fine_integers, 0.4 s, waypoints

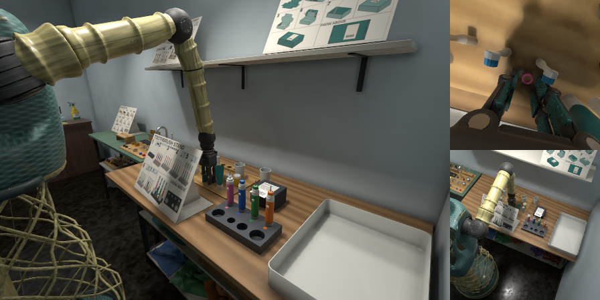R 717 -219 829, 0 0 -100, -7 -100 0, 32. Base. Camera 7 -945 1335, 72 62 -32, 65 -76 -2
71663,-21867,82871,-31364,1145,-21,3161,0,0,0

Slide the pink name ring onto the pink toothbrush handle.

71688,-21822,82842,-31361,1009,-34,0,-4,0,-3
